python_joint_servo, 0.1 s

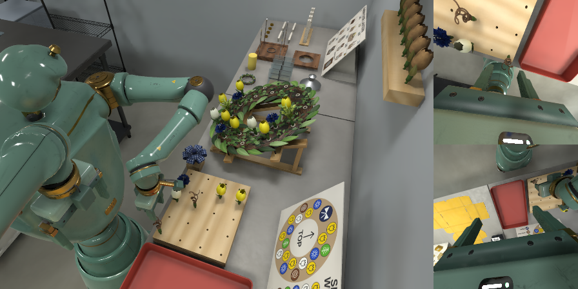R joints 132 42 -80 117 -99 135 -147, 307 -165 432, 0 0 -100, 0 100 0, 110. L joints 103 17 -102 123 118 -93 -41, 314 27 152, 0 0 -100, 10 -100 0, 52. Torso joints 367. Base. Camera 662 -338 971, -24 62 -75, 94 35 -1
right.servo_j([2.298, 0.742, -1.389, 2.046, -1.732, 2.355, -2.565])
right.gripper.move(0.110)
left.servo_j([1.791, 0.301, -1.786, 2.152, 2.052, -1.619, -0.722])
left.gripper.move(0.052)
torso.move(0.367)
base.move(0.000, 0.000, 0.000)

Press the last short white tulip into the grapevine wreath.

left.servo_j([1.821, 0.341, -1.807, 2.182, 2.062, -1.599, -0.612])
